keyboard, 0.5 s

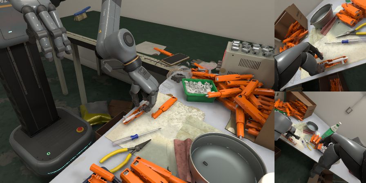R -200 156 403, 0 100 0, 82 0 -58, 96, tips 17 -13 122, 29 106 123, 6 107 125, -18 107 121. L 27 408 498, -8 99 6, -91 -10 40, 10, tips 17 -28 123, 25 -65 125, 6 -44 75, -13 -40 66. Camera 1192, 1 57 82, 100 -2 0

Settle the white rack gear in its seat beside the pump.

L> d3 r13 w6
